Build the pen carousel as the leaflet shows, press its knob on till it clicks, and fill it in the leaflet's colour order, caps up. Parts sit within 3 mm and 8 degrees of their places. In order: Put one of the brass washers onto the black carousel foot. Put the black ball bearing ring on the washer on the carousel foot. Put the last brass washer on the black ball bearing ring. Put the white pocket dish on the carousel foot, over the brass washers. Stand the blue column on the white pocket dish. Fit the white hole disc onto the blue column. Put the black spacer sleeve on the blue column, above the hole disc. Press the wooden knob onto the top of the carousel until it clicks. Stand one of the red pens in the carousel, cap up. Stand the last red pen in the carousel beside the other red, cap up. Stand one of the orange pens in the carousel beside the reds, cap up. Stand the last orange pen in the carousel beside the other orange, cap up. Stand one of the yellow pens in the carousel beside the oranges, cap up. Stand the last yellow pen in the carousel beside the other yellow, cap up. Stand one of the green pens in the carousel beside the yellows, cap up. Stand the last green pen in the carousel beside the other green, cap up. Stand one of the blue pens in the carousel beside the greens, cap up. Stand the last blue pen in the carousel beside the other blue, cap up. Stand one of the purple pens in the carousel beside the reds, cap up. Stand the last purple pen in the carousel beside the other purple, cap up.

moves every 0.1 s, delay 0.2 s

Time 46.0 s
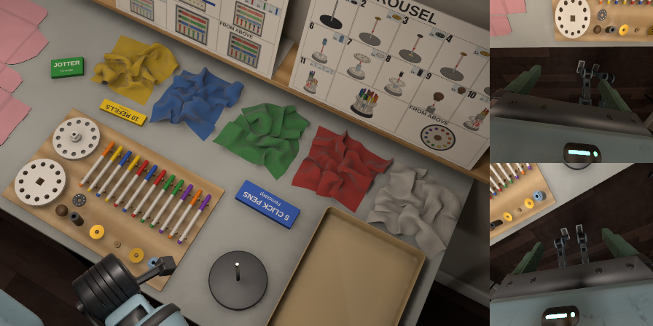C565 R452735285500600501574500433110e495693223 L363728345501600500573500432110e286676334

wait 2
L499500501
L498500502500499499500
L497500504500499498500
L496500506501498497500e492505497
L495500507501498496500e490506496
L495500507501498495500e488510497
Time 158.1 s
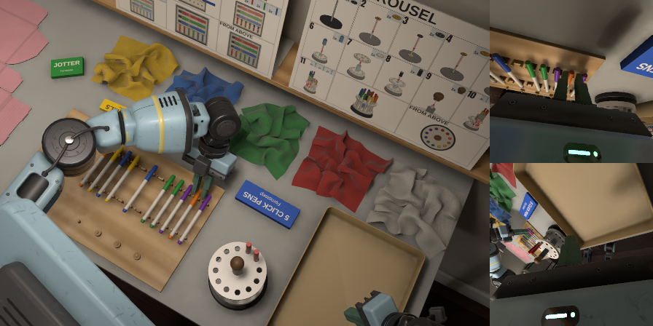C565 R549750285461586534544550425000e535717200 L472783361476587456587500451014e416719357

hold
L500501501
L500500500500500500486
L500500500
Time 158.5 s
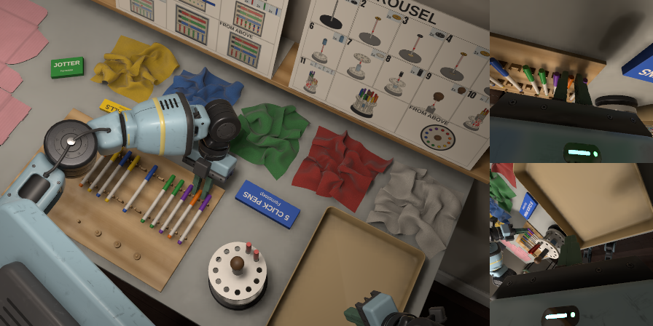C565 R549750285461586534544550425000e535717200 L472785361476587456587500451014e416720357

hold
hold
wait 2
L501494500
L501486499501500500500
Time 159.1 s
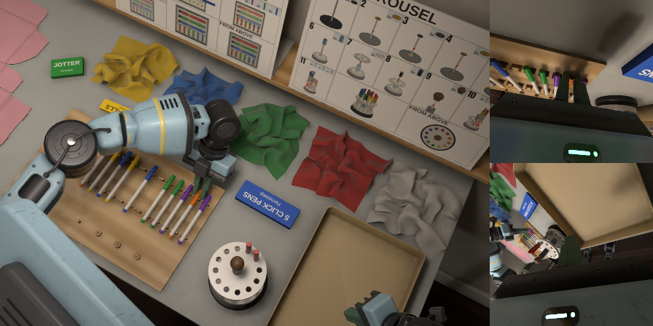C565 R549750285461586534544550425000e535717200 L472785361475587456587500451010e416720357

L505475494505499497500e491478504
L508466488510498494500e485467506
L512459482515498492500
L514457479517497491500
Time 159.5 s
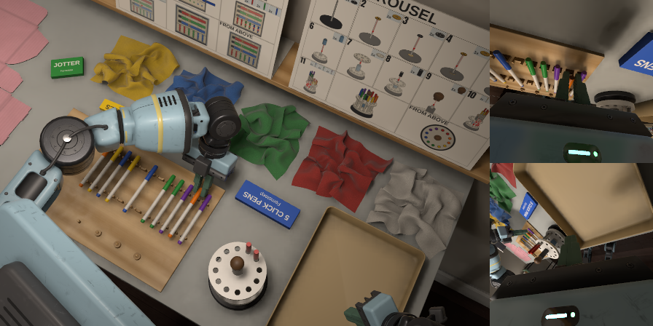C565 R549750285461586534544550425000e535717200 L473780360477588459587500451010e415716358

L516456478518497490500
L516456479518497490500
L517456479518497491500e500463488
L516456479518497491500e504462484
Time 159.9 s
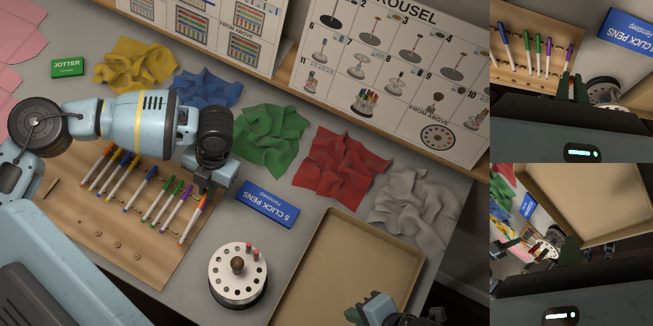C565 R549750285461586534544550425000e535716200 L479761352490598482589500455010e408700359

L516455478518497491500e506463481
L516456478518497492500e509467479
L516456479519497492500e513476480
L516456479519497492500e516484481
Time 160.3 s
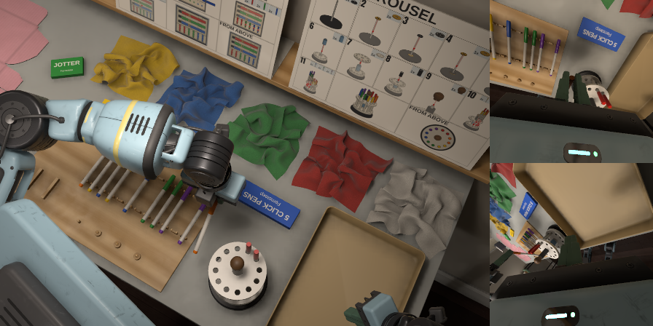C565 R549750285461586534544550425000e535717200 L486742342504600509591500459010e409684352

L516456479519497492500e518483478
L517456478519497492500
L518460476519497493500
L519467473519497493500
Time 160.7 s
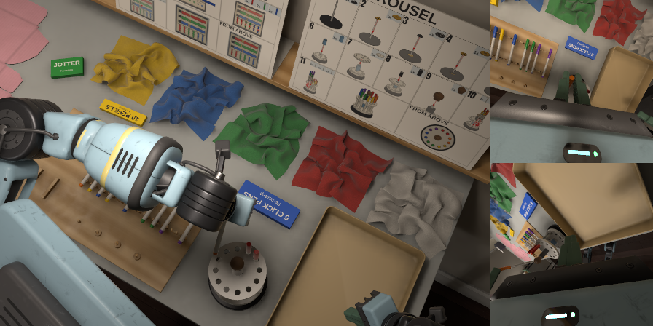C565 R549750285461586534544550425000e535717200 L493722333514592537593500464010e415675343

L522482470519497493500
L522497469518497494500e529491456
L518517475517497494500
L511531484515498495500
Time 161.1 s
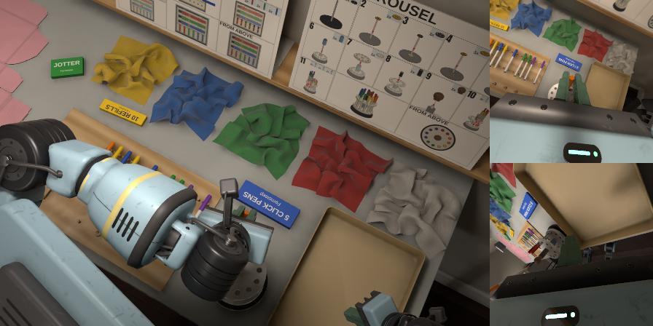C565 R549750285461586534544550425000e535716200 L501708321520576562595500469010e425666327

L505539492513499496500
L503537496511499496500
L501529498508499498500e514510489
L500517498504499499500
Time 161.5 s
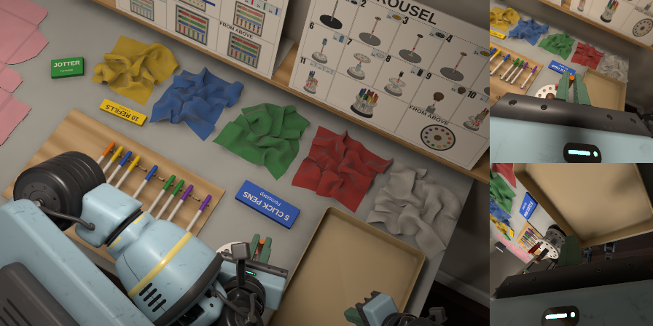C565 R549750285461586534544550425000e535717200 L507720314522558579596500473010e436668315

L500507499502500499500
L500503500
hold
hold
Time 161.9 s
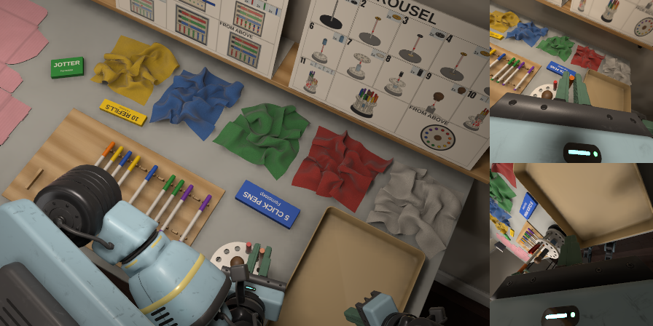C565 R549750285461586534544550425000e535716199 L507728313523550583597500474010e440672312

hold
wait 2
L499501499498500501500
L499504497497500501500
L499507497
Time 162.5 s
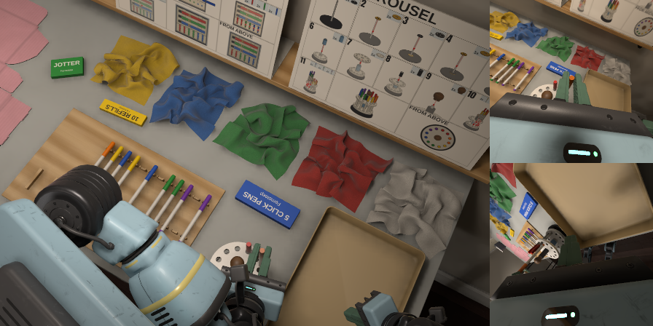C565 R549750285461586534544550425000e535716199 L507728313523550583596500474010e440672312

L499512499
L500522500
L500531500
L500533500e510515498
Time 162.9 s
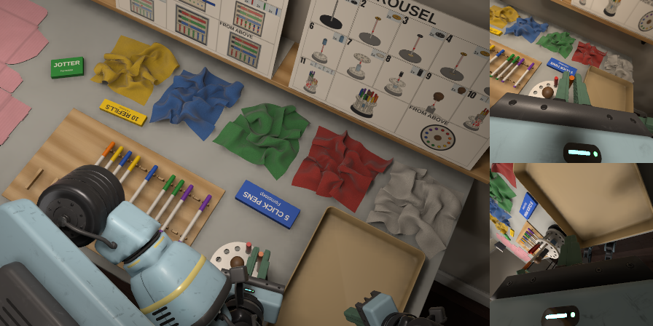C565 R549750285461586534544550425000e535716199 L507733312522552582596500474010e441673313

L500530500499500500500e509513497
L500521499
L500513500
hold
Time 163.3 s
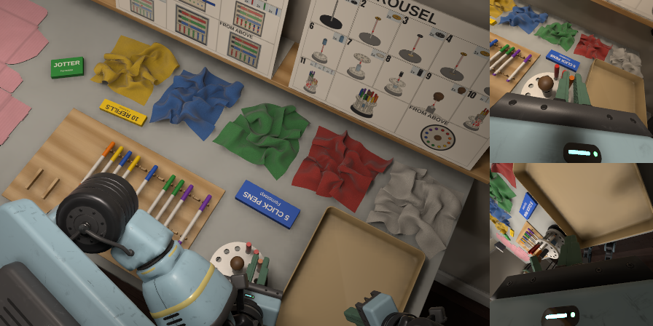C565 R549750285461586534544550425000e535717200 L507746312522553582597500474010e445680312

L500502500
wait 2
L500502500
L500503500500500500510
L500503500500500500504
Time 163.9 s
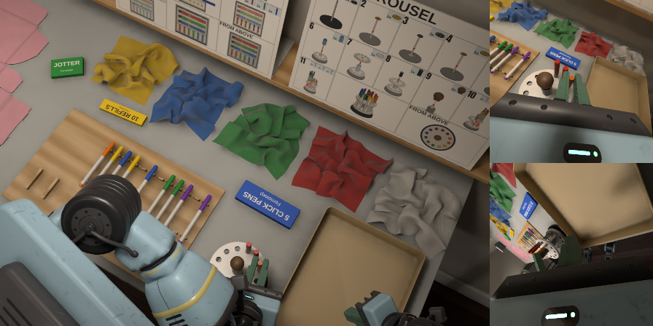C565 R549750285461586534544550425000e535716200 L507748312522553582597500474010e446682312

hold
hold
hold
hold
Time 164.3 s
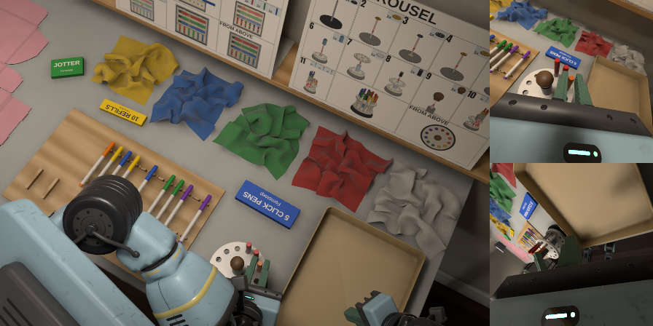C565 R549750285461586534544550425000e535716200 L507749312522553582597500474014e446682312

L499492498
L497483498
L490475505496501501500
L482473514491501503500
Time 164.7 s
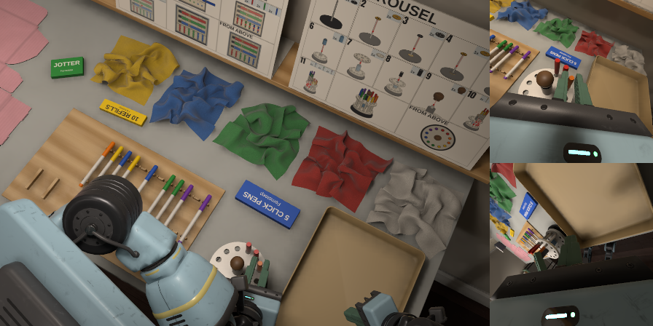C565 R549750285461586534544550425000e535717200 L507748312522553582597500474014e446682312

L474478524486502504500e462479539
L468487530484502505500e456488548
L465500533483502506500e455509558
L463512534483503506500e454520558
